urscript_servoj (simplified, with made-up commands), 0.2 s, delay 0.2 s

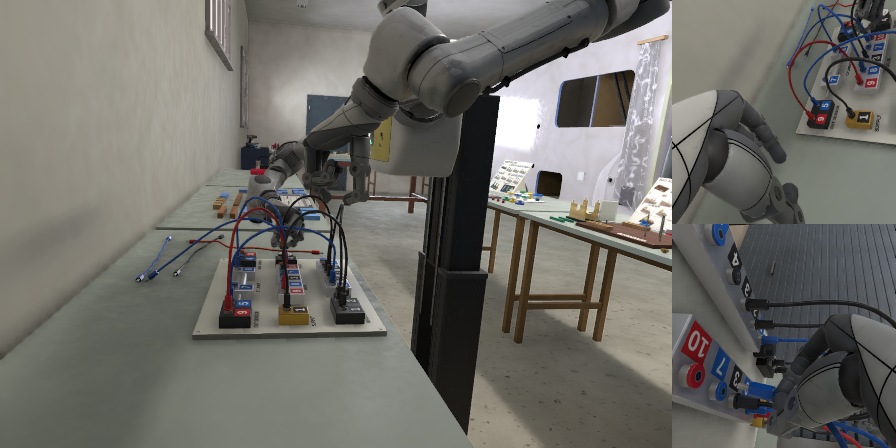R joints 45 43 -83 103 -51 37 28, 371 56 109, 21 77 -60, -93 35 13, 0, tips 19 45 123, 19 58 124, 7 49 67, -11 47 60. L joints 88 135 -119 112 -41 50 99, 315 535 303, 0 0 -100, -70 71 0, 12, tips 16 -31 122, 18 -71 123, 6 -47 80, -11 -44 71. Torso joints 861. Base. Camera 418 1174 400, -16 -97 -20, -99 15 5
right: servoj([0.7806, 0.7502, -1.4455, 1.8052, -0.8884, 0.6423, 0.4859])
right: rq_move(255)
right: set_thumb([0.019, 0.045, 0.123])
right: set_index([0.019, 0.058, 0.124])
right: set_middle([0.007, 0.049, 0.067])
right: set_ring([-0.011, 0.047, 0.060])
left: servoj([1.5396, 2.3642, -2.0807, 1.9563, -0.7171, 0.8696, 1.7234])
left: rq_move(226)
left: set_thumb([0.016, -0.031, 0.122])
left: set_index([0.018, -0.071, 0.123])
left: set_middle([0.006, -0.047, 0.080])
left: set_ring([-0.011, -0.044, 0.071])
set_torso([0.861])
set_base([0.000, 0.000, 0.0000])

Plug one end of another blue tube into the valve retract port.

right: servoj([0.8374, 0.7674, -1.4988, 1.8461, -0.9932, 0.5613, 0.5415])
right: set_thumb([0.020, 0.058, 0.117])
right: set_index([0.022, 0.045, 0.117])
right: set_middle([0.007, 0.049, 0.068])
left: rq_move(225)
left: set_thumb([0.017, -0.031, 0.122])
left: set_middle([0.007, -0.047, 0.080])
left: set_ring([-0.011, -0.043, 0.071])
set_base([0.000, 0.000, -0.0002])
